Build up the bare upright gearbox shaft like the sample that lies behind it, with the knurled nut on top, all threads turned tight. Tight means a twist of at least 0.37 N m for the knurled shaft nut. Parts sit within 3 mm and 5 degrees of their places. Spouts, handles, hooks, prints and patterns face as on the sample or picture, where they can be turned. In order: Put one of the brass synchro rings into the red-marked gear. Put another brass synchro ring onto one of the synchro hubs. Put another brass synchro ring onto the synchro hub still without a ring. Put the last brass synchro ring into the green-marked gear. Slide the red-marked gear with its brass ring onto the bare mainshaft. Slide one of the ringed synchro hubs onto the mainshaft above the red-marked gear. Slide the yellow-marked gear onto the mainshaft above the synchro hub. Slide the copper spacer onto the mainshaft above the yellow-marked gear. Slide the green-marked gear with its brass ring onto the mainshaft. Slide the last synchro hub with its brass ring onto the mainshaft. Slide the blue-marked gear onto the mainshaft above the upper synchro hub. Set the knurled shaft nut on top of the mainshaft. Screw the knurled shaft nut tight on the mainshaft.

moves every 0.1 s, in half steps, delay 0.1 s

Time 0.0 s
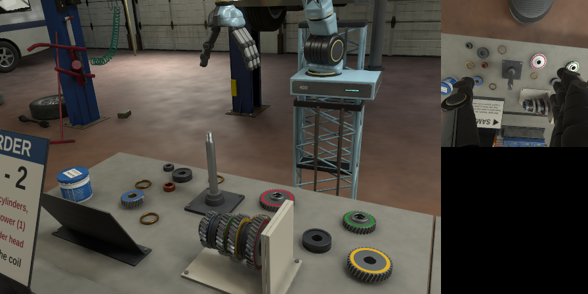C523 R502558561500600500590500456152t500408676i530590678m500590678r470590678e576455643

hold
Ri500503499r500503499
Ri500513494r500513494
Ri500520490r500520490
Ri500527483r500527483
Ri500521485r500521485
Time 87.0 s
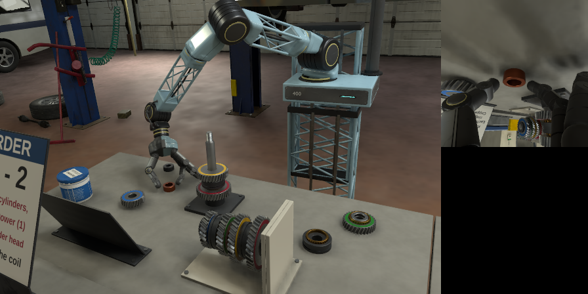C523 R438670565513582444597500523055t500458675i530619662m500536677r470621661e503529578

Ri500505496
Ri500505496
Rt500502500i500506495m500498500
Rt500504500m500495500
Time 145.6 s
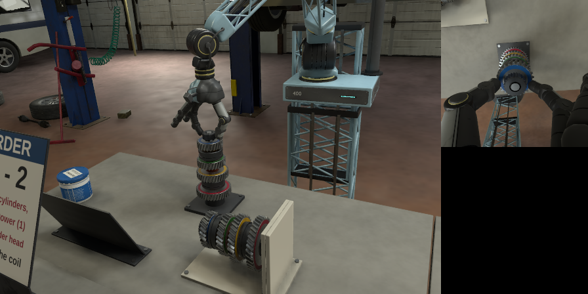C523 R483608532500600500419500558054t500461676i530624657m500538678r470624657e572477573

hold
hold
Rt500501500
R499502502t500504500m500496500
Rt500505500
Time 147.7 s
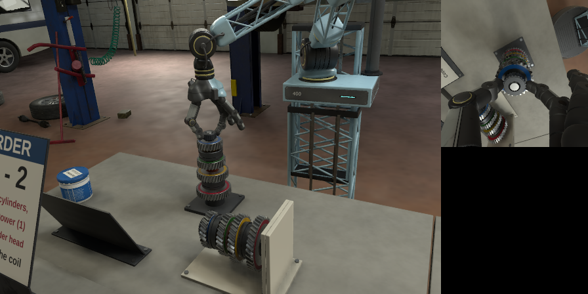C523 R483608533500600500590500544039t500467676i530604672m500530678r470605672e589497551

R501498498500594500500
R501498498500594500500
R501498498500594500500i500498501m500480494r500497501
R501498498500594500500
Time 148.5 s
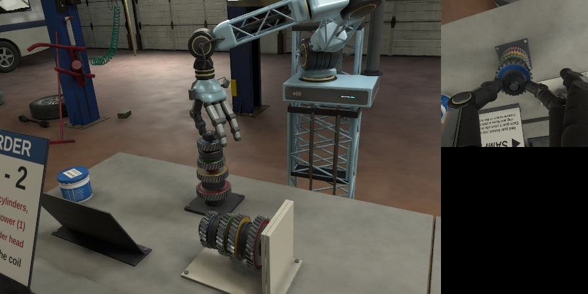C523 R483608532500600500563500423039t500466676i530595676m500529678r470595676e595514539

R500496500500590500500
R500496500500590500500
R500496500500590500500
R502496501499590502500
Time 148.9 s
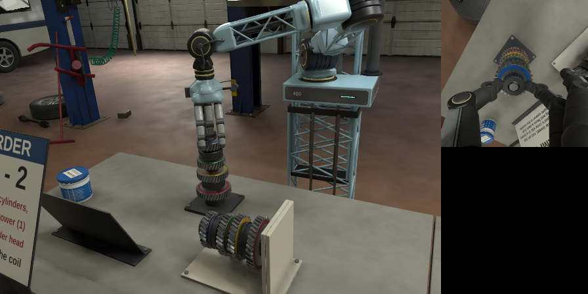C523 R482608532500600500504500400039t500466676i530595676m500529678r470595676e597522535

R502496501499592502500e507540483
R503496499500592500500
R503496499498590499500
R503496499498590499500
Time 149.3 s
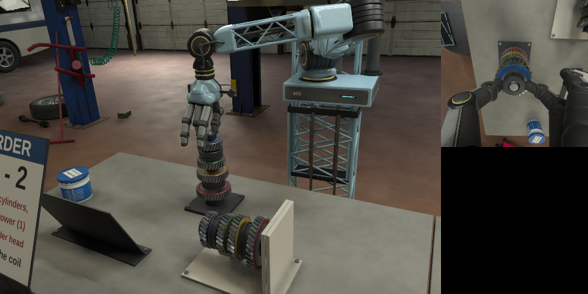C523 R482608532500600500443500418039t500466676i530595676m500529678r470595676e598530532

R503496499500590500500
R503496499500582500500
R503496499500566500500t500511497m500485495
R503498499498540499500t500503499m500495499
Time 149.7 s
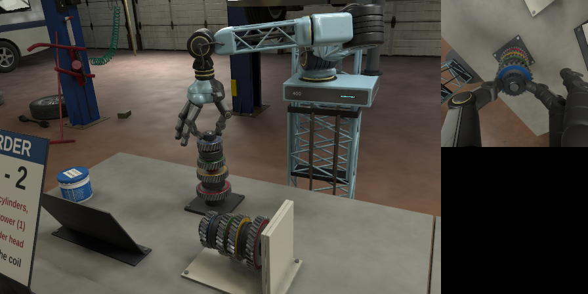C523 R482608532500600500406500467039t500467676i530595676m500530678r470595676e598536530

Rt500499500m500499500
Rm500499500
R501498498500494500500t500499500m500499500
R500500500500472500500t500498500m500500499e497498501
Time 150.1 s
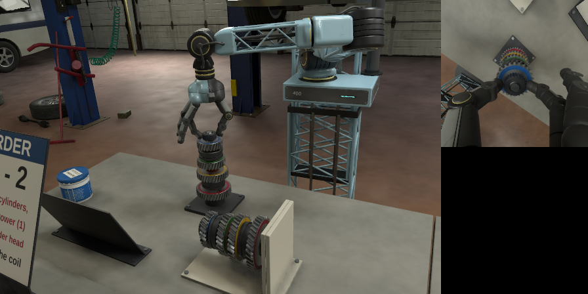C523 R483608532500600500401500484043t500466676i530595676m500532679r470595676e598537530

R502500501501446498500t500496500m500502499
R501500503501426498500t500494500i500510495m500506499r500510495
R499500502500416500500t500496500i500517491r500516491
R499500502500412500500i500520488r500517490
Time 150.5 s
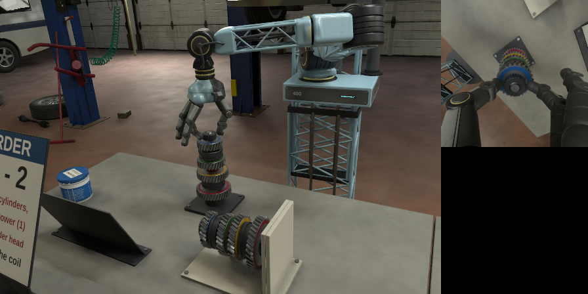C523 R483608532500600500411500453049t500463676i530597675m500535678r470597675e598534531

R500500500502410501500i500515489m500501500r500515490
R500500500502410501500i500512491m500499500r500511492
R500498500500410500500i500509493r500509494e496472512
R499498502500410500500r500506495
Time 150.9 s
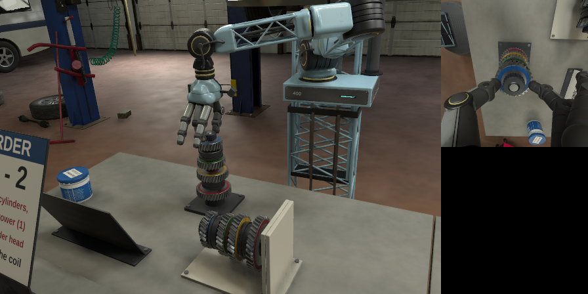C523 R483608532500600500456500410054t500461676i530619662m500538678r470617663e598527533

R499500502500410500500i500502498r500504497
R500500500502410501500
R499498502502408501500i500501499r500504496
R500500500500408500500i500503497r500502498
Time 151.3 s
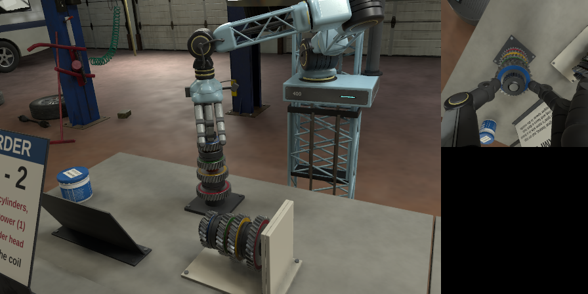C523 R483608532500600500519500402053t500461676i530623659m500537678r470623659e597520536

R500500500500408500500r500502498
R500498500500410500500
R500498500502410501500
R499500502502408501500
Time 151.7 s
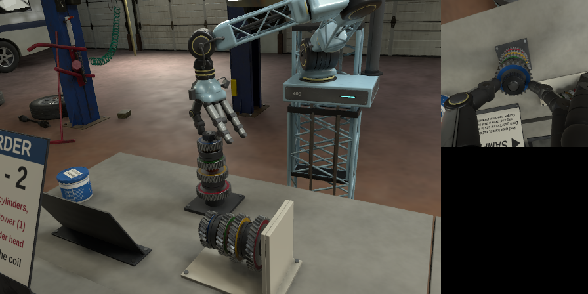C523 R483608532500600499575500434053t500461676i530622659m500537678r470622659e595512540

R499500502500408500500
R500500500501406498500
R499498502500406500500
R500498500500404500500e484464525
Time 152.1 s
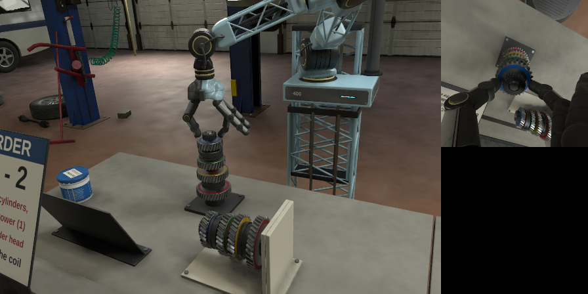C523 R483608532500600500600500494053t500461676i530622659m500537678r470623659e592503546

R500498500500404500500
R500500500502404501500
R500500500502406501500
R499500502500406500500
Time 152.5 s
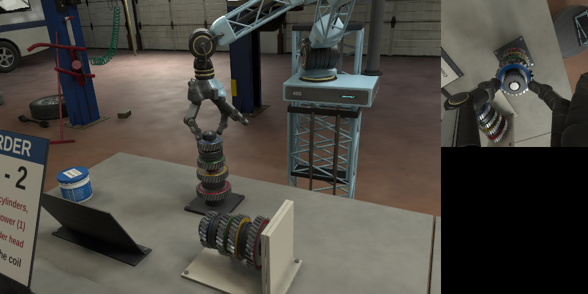C523 R483608532500600500581500559053t500461676i530622659m500537678r470623659e588496551

R499500502500402500500
R500500500500400500500
R500498500500402500500
R500498500500402500500
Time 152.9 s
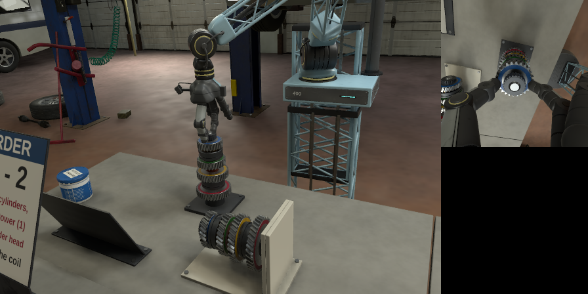C523 R483608532500600500525500597053t500461676i530622659m500537678r470623659e583488559

R500500500501402498500
R499500502500400500500
R500500500500400500500
R500500500500400500500
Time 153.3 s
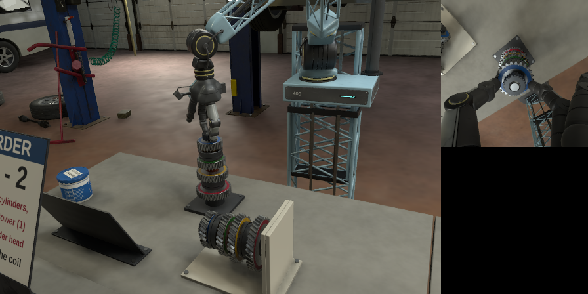C523 R483608532500600500456500590053t500461676i530622659m500537678r470623659e576481567

R500500500500408500500e481486522
R499500502500418500500e493494508
R502500501500440500500
R502498501500470500500
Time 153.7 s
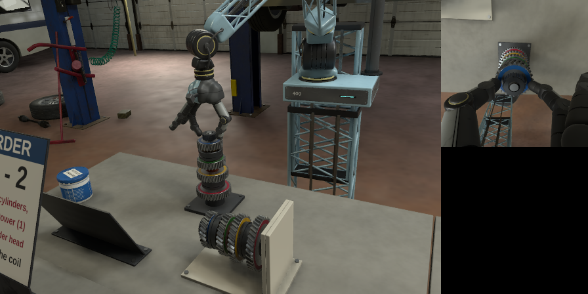C523 R483608532500600500410500544053t500461676i530622659m500537678r470623659e573478571

R499500502500492500500
hold
R501500498
hold
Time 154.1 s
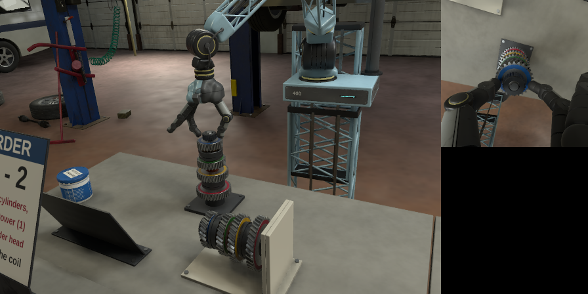C523 R483608532500600500405500531053t500461676i530622659m500537678r470623659e572477572

Rt500501500i500502498m500499500r500502498
R499502502t500505500m500496500
Rm500495500
Rt500505500i500503497
